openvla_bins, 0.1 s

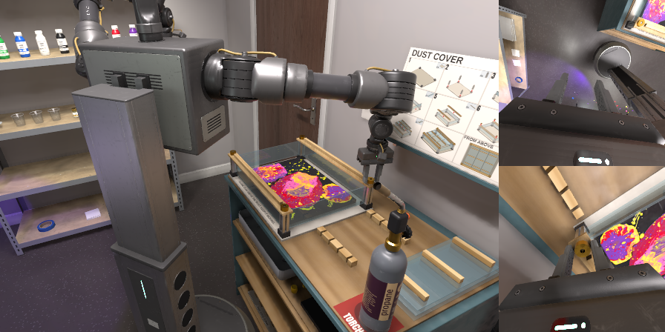R 445 48 1160, 3 88 48, -100 7 -6, 33. L -344 -411 1366, 3 88 48, 45 42 -79, 50. Base. Camera 1588, -3 -88 -48

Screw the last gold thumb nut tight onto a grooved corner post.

127 128 128 126 91 108 77 128 128 128 128 128 128 116 128 128 128
